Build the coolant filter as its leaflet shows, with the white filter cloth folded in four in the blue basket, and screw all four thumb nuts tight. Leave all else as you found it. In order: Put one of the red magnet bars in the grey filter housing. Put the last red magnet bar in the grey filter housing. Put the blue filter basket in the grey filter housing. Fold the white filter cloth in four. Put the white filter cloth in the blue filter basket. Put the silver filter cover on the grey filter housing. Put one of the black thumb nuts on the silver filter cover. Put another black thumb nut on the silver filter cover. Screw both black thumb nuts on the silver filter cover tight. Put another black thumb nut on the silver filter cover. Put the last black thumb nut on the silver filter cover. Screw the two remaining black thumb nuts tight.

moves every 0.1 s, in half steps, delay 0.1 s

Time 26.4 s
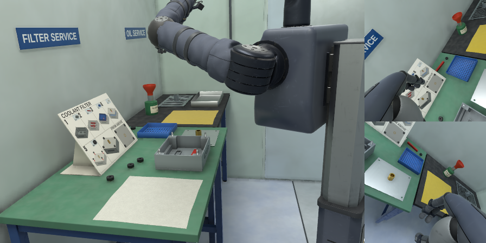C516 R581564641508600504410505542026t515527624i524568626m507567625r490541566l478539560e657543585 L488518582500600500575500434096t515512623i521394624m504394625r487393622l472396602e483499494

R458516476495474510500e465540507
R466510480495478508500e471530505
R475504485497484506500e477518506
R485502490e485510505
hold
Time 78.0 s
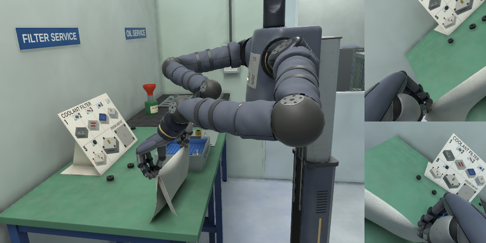C516 R494594510498600500407498536000t514537625i521551626m505550625r488547622l473549609e486533572 L473594455499600500593501463000t515456623i521448626m504455624r487453622l472451609e548541385

R493510507500506498500e500486502 L485512511
R458552520500502496500 L456554522500502496500
R441566526499500494500 L443566528499502494500
R441564526497500494500 L441564528499500494500
R445560525497500494500 L443562526497500494500
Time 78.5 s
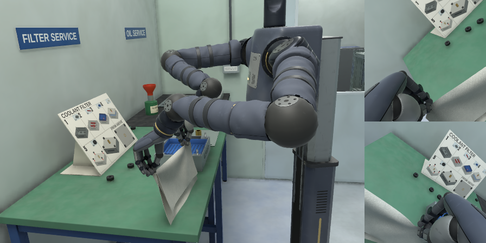C516 R492597512501600500408501540000t514537625i521551626m505550625r488547622l473549609e485529573 L468597458501600500591499459000t515456623i521448626m504455624r487453622l472451609e543544388

R447560525497500494500 L445560523497500494500
R443560524497500494500e504516541 L445560525497500494500
R443560526495500491500e507518535 L443560526497500494500
R443554524495500491500e507518533 L445556525495500493500
R449550525495500491500e507518529 L449550523495500491500
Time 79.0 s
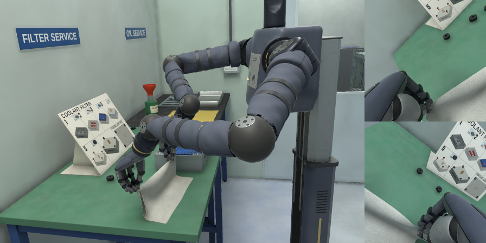C516 R477613519508600497409508540000t514537625i521551626m505551625r488547622l473549609e486535584 L453614465508600497591491459000t515456623i521448626m504456624r487453622l472451609e528555400

R454546521495500491500 L454546521495500491500
R456542522495500489500 L454542519495500489500
R456542520493500487500 L454542519495498489500
R460538518495500489500 L460536518495498491500
R468530515497500494500 L468528515495500493500
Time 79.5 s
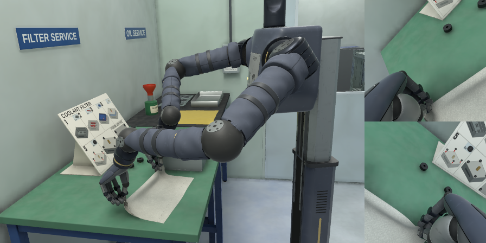C516 R465626524518598493410519540000t514537625i521551626m505551625r488547622l473549609e488540591 L441626470518598493589480460000t515456623i521448626m504456624r487453622l472451609e515560414

R481516508 L481516508
R494504503498500500500
hold
L502500500
hold
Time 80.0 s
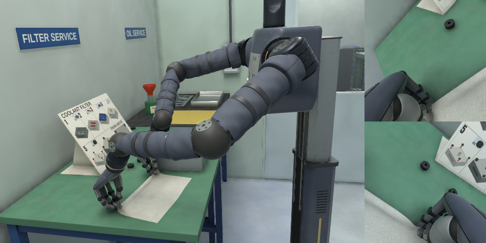C516 R460630526521597491411523539000t514537625i521551626m505551625r488547622l473549609e489542592 L437630472521597490589477460000t515456623i521448626m504456624r487453622l472451609e511561421

Lt502487495
Rt502514495i500492497m499498499r499504500l499503500 Lt502492496i500507497m500498499r500497500l499496500
Rt502502498i500504500m499508500r499514502l498511501 Lt501505500i500496500m500490501r499486501l498487501
Rt501491499i500513500m500514500r500517501l499517501 Lt500516501i500488500m499479503r500484501l499482501
Rt501488500i500516499m500511499r500518501l500516500 Lt500518502i500487500m500482502r500484500l500486500
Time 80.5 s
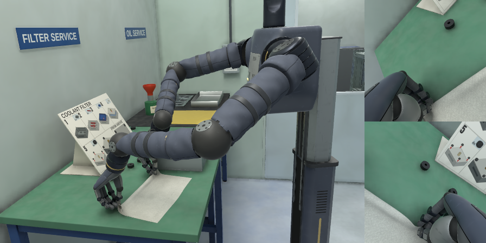C516 R460630526521597491411523539000t514538624i521552626m504553625r487552622l472553610e489542592 L436630473521597490589477460000t515456622i521447626m504453624r487448622l471446610e511561421

Rt500488501m500510500r501509499l501509499 Li500489500m501489500r501491499
Rt500495501i500506500l501505499 Lm501495499l501496499
Lt500502500
hold
Ll501499500
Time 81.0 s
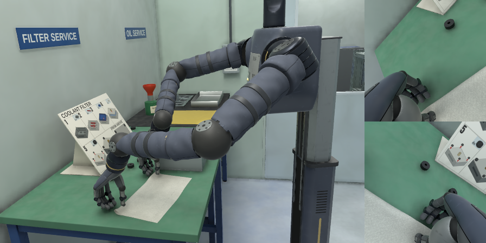C516 R460630526521597491411523539027t515526625i521568625m504568625r488568622l472570609e489542592 L437630473521597490589477460026t515473624i521433626m504433625r488432622l472431609e511561421

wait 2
R496490502t500494500i500506500m500506500r500506500l500506500 L496490502t500506500i500494500m500494500r500494500l500494500
R492480503t500492500i500508500m500508500r500508500l500508500 L492480503t500508500i500492500m500492500r500492500l500492500
R487470505500496500500m500506500e495474506 L487468507500504500500e488480501
R487464505500490500500 L487464507500508500500
R494466497502480502500 L493466507502518502500
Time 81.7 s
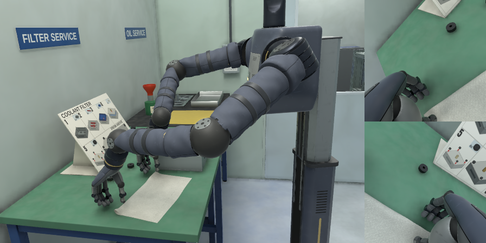C516 R459627527521597491410523538040t515519625i521575625m504575625r488575622l472577609e489540593 L435627473521597490588477459040t515480624i521426626m504426625r488425622l473423609e510559421

R503474490502470504500 L503474508504530504500
R510476483501464506500 L511480509504536504500
R512472477501462506500 L515482512504536504500
R517470470501462506500e496474498 L516486518504534504500
R519468468499464506500e496474496 L518488518504534504500
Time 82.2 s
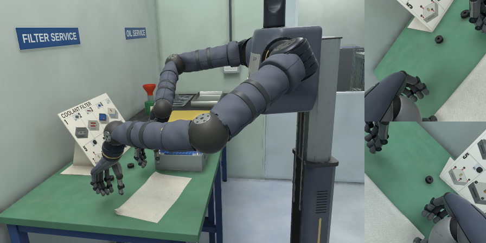C516 R460618523518598498402518510042t515518625i521575625m504575625r488576622l472578609e488532595 L436619476514598488574481435042t515481624i521425626m504425625r488424622l473422609e510557419

R522470462500464504500e497478494 L520490520504536504500
R522470460499464506500e495476487 L522490522506536503500
R525472456499464506500e495478487 L524494525506536503500
R527472454498464504500 L526496525506534503500
R527474452498464504500 L525498527506534503500
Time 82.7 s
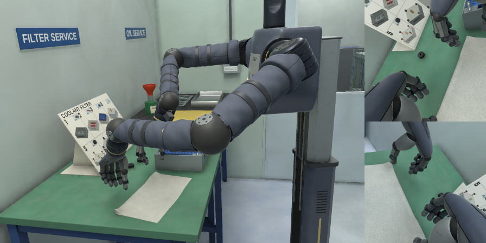C516 R465611514513599503403514480042t515518625i521575625m504575625r488576622l472578609e487527592 L441617481507599488552486416042t515481624i521425626m504425625r488424622l473422609e510557418

R527480454497462506500 L525500527504536502500
R527484454497462506500 L525502527504536500500
R527490454498464504500 L525506527506534501500
R525496454498464504500e494490477 L523508526506534501500
R525504456496464504500 L524508525506536501500
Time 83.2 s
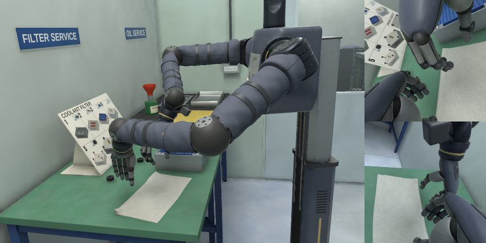C516 R472606501507600505417509446042t515518625i521575625m504575625r488576622l472578609e486524586 L448618489502600492520492402042t515481624i521425626m504425625r488424622l473422609e510560421

R522512462496464504500 L522508522506536501500
R522520466496464504500 L520512520506534501500e490504519
R519530470496464504500 L516514520506534499500
R517542474494464503500 L515516516504536498500
R512554479494464503500e503546494 L513518511504536498500
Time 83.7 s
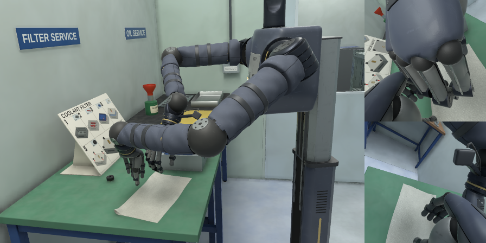C516 R477610492503600504437504423042t515518625i521575625m504575625r488576622l472578609e486527582 L452620495499600497491497401042t515481624i521425626m504425625r488424622l473422609e508561425

R508560485494464503500e504550496 L507520509506534499500
R505558492496470502500e506546501 L503516506504528498500
R502546498496480502500e506536503 L504512502502520498500
R502526500498490502500e504522502 L502506500
Re502510502 L502502500500504500500
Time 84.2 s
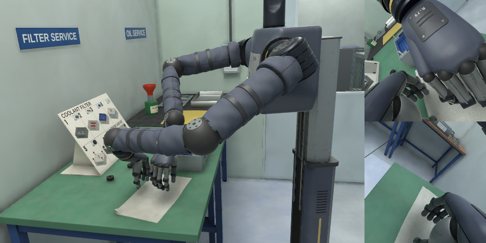C516 R479625488500600499462499408042t515518625i521575625m504575625r488576622l472578609e487538581 L455625497500600501463501407042t515481624i521425626m504425625r488424622l473422609e506563432

hold
L500500498500500500500
R500500500
R500506500 L500506498500498500500
R500514500 L500514498
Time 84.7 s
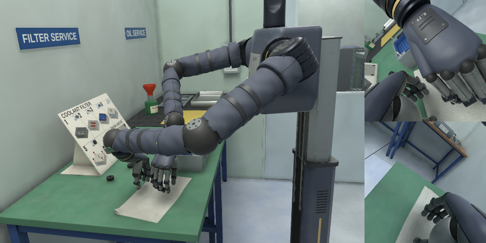C516 R479625488500600499462499407042t515518625i521575625m504575625r488576622l472578609e487539582 L455625497500600501462501407042t515481624i521425626m504425625r488424622l473422609e505563432

R500522500500498500500 L500524498500498500500
R500526500 L500528500500498500500
R500526502 L500526498
R500522500 L500520500
R500514500 L500514500
